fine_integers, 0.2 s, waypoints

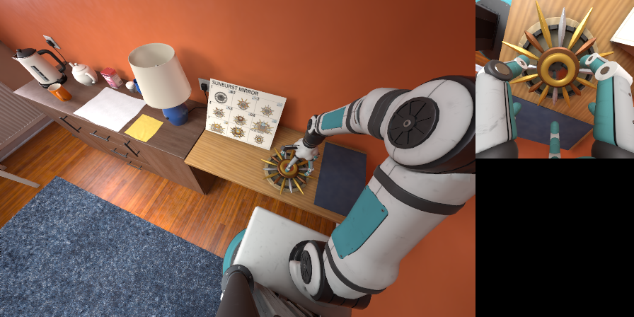R 478 109 133, 1 0 -100, 90 -43 1, 132, tips 0 -74 147, 71 -23 147, 43 60 147, -44 60 147, -70 -23 147. Base. Camera 3 215 830, 46 20 -87, 40 -91 0
47787,10903,13326,26540,16758,159,13231,0,-7447,14664,7057,-2270,14691,4334,5962,14689,-4356,6017,14703,-7012,-2262,14709,0,0,0

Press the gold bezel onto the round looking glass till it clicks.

47912,4763,17624,27638,14879,4,14064,0,-7754,14659,7386,-2379,14683,4567,6270,14676,-4570,6309,14689,-7358,-2375,14696,-14,5,4
